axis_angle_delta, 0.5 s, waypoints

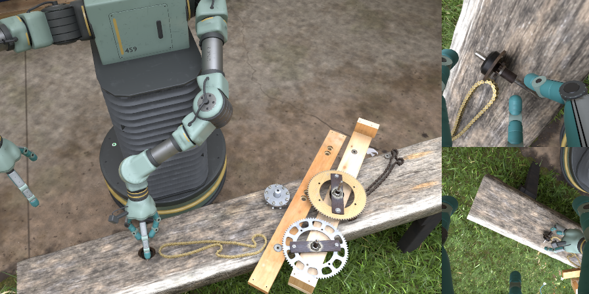R 439 -401 343, 0 0 -100, 0 100 0, 142, tips 0 -82 147, 71 41 147, -71 41 147. L 521 -138 41, 41 -9 -91, -51 -85 -15, 66, tips 0 21 147, 70 -41 146, -18 -10 147. Camera 1134 -75 1196, -60 18 -78, 29 96 -1

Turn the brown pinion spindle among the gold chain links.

right position: 0.0 0.0 0.0; rotation: -0.69 -0.72 0.04 0.1
left position: 0.1 0.1 -2.0; rotation: 0.31 -0.54 -0.78 4.5; gripper: 6.9; thumb: 0.0 0.0 0.0; index: 0.4 -0.2 -0.2; middle: 0.0 0.0 0.0
